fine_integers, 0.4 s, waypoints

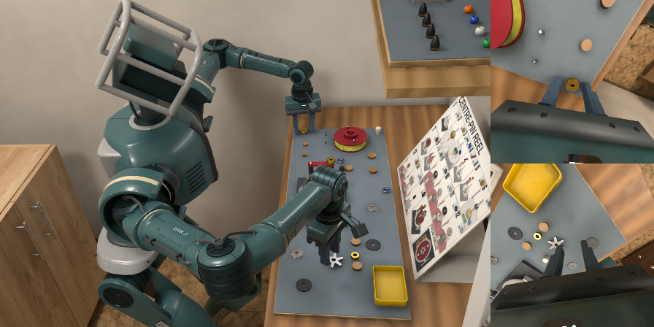R 445 -177 104, 0 0 -100, -51 -86 0, 33. L 360 438 29, 0 0 -100, -98 -18 0, 41. Base. Camera 452 -965 976, -17 78 -60, 99 13 -11
44546,-17667,10406,-30296,8228,-65,3279,35953,43842,2929,24080,-20146,26,4071,0,0,0

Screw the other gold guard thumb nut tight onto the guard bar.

44546,-17688,10372,-30299,8228,-60,3279,35947,43841,2932,24006,-20242,-21,1442,33,43,-2
